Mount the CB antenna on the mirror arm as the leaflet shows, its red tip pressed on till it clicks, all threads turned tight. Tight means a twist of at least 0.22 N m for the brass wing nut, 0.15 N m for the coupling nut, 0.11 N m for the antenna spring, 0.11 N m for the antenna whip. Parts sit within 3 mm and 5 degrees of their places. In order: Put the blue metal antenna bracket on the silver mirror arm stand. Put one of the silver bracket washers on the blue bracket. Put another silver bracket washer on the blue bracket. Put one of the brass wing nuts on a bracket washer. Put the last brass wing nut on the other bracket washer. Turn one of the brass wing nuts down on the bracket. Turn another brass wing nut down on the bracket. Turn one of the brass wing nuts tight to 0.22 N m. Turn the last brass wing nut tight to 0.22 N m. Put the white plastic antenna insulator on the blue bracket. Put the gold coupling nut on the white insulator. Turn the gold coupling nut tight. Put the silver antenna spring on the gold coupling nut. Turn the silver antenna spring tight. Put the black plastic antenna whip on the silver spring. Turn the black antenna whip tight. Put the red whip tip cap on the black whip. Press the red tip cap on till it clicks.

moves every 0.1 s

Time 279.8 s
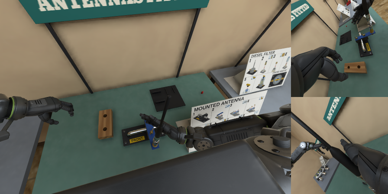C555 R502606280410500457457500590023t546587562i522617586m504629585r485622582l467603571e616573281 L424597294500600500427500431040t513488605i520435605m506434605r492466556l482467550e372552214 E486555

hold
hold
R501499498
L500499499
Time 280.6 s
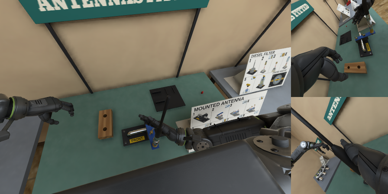C555 R501606278410500457457500590024t546587562i522618585m504629585r485622582l467603571e615574281 L424597294500600500427500431040t513488605i520435605m506434605r492466556l482467550e372552214 E486555

R522500464t502500500
R543499454
R553499451501501499500t501499501
R546498463t500499503
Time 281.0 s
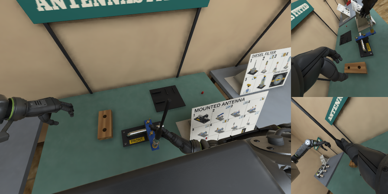C555 R514606266410501457457500590024t547588561i521621581m504629585r485622582l466604570e621567272 L424597293500600500427500431040t513488605i520435605m506434605r492466556l482467550e372551212 E486555

R529498485i501501498
R504499508i502497504l500499501
R477500529i502496504l500500501
R456500542i502499500
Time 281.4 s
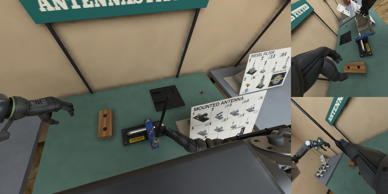C555 R514606270410500457457500590024t547587563i523619583m504629585r485622582l466604571e623563271 L424597294500600500427500431040t513488605i520435605m506434605r492466556l482467550e371552214 E486555

R442500546
R441499538i500502498l500499500
R449498523e470538531
R470498504
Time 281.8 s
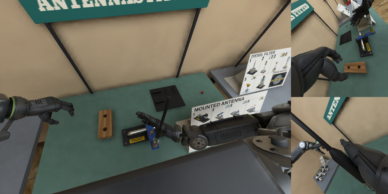C555 R497606281410500456456500590025t547587563i523621581m504629585r485622582l467602573e614577282 L424597294500600500427500431040t513488605i520435605m506434605r492466556l482467550e372552213 E486555

R496499484l500499500
R522499467l500499501
R544500452l500502497
R556499446t500500499
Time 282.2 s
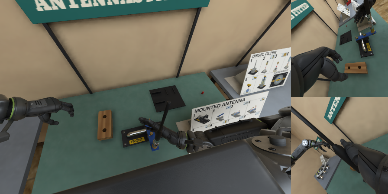C555 R504606272411500455455501589024t546588562i523621581m504629585r485622582l467600575e616574277 L424598293500600499427499431040t513488605i520435605m506434605r492466556l482467550e371551210 E486555

R558498448l499503496
R547498463
R529498484t501499502l500497503
R503499509t501499501i500499501l500498501
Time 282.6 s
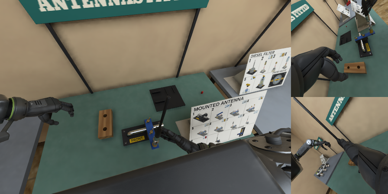C555 R518606265410501457457500590026t546588562i522623579m503630585r485623580l467601575e623562270 L424597294500600500427500431040t513488605i520435605m506434605r492466556l482467550e372552214 E486555

R478500530i500497503l500499500
R457500542i500498502l499503496
R443500545
R441499537e468544539
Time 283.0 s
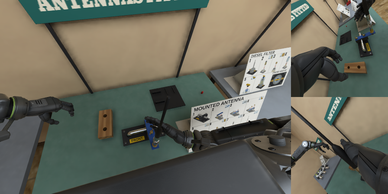C555 R505606278410500456456500590025t547587562i522620582m504629585r485622582l467601574e619570276 L424597294500600500427500431040t513488605i520435605m506434605r492466556l482467550e372552214 E486555

R449498523l500502497
R470498504
R496499484
R522500467t502500500
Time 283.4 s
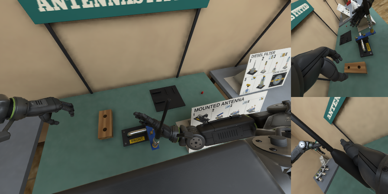C555 R496606279410500456456500590025t547587562i522620582m504629585r485622582l467601574e612579282 L424598293500600499427500431040t513488605i520435605m506434605r492466556l482467550e372552212 E486555

R544500451
R556500446t501500500
R559499447t498500501
R547498463
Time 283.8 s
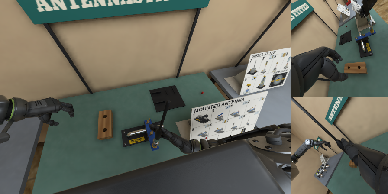C555 R514607266410501457457500590024t546588561i522620581m504629585r485622582l467605569e621567272 L424598293500600500427500431040t513488605i520435605m506434605r492466556l482467550e371551212 E486555

R529498484l500497503
R508499506l500497504
R491500520t501500500i501498502
R485500521i501498502l499503497
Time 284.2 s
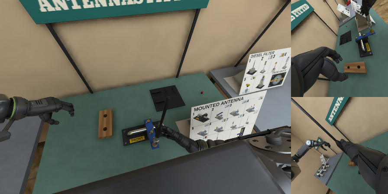C555 R517606269410501457457500590025t547587563i522620581m504629585r485622582l467601574e623562270 L424598294500600500427500431040t513488605i520435605m506434605r492466556l482467550e372552214 E486555

R489500514i500500501
Rl500500499
R499499500
Ri500500499
